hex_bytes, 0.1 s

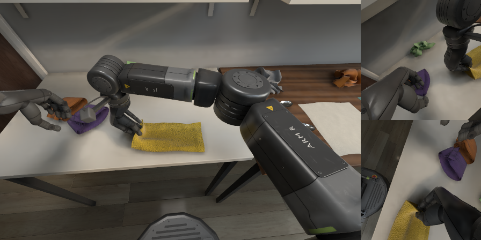R -143 429 274, 56 82 -15, -78 58 23, 0, tips 15 39 124, 20 52 126, 3 49 126, -13 48 122, -28 50 109. L -335 335 254, 17 99 -2, -9 0 -100, 30, tips 15 -24 124, 21 -69 125, 4 -69 125, -13 -70 122, -27 -72 109. Base. Head -5 42. Camera 467, 1 79 61, 100 -2 0

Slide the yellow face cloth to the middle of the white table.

7F681E7FE7D081E80EC6B7F878280B80285F8008088377F980082E80C8098637F6800800800800800800AEF800800800800800800800800800800800800800800800800800800800800
